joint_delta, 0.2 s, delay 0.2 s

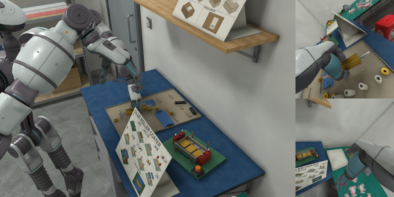R joints 105 38 -60 109 70 -106 61, 637 -105 646, 0 0 -100, 100 0 0, 119, tips 21 -14 152, 30 130 154, 6 130 155. L joints 69 95 -98 121 90 -21 -27, 401 433 100, 1 0 -100, -72 69 -1, 37, tips 22 -30 153, 30 -86 154, 6 -87 155. Torso joints 561. Base. Camera 1058 -808 1118, -34 76 -56, 92 38 -6

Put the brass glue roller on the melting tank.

R493500496497498505498500 L542481547487402432722485t503468490i499523493m500513496 T502 B500500500
